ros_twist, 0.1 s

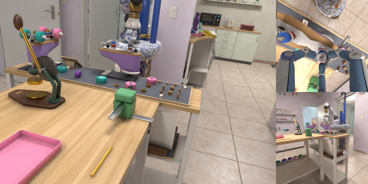R 470 154 1000, -1 -5 -100, -2 100 -5, 33, tips 0 -25 132, 21 12 132, -21 12 133. Base. Camera 1678 587 1246, -88 -26 -39, -32 94 10

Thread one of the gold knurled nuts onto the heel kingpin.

twist: {linear: {x: 0.000, y: 0.000, z: 0.090}, angular: {x: 0.00, y: 0.00, z: 0.00}}
gripper: {position: 0.033}
thumb: {thumb_x: 0.000, thumb_y: 0.000, thumb_z: 0.000}
index: {index_x: 0.000, index_y: 0.000, index_z: 0.000}
middle: {middle_x: 0.000, middle_y: 0.000, middle_z: 0.000}
cmd_vel: {linear: {x: 0.000, y: 0.000}, angular: {z: 0.00}}
